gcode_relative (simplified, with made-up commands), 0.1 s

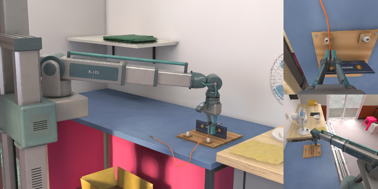R 623 -422 57, 0 0 -100, -16 99 0, 3. Base. Camera -646 -1676 622, 56 80 -22, 82 -57 0

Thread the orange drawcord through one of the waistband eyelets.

G91 G1 X0.0 Y0.0 Z0.0 A0.0 B0.0 C0.0 S0.0
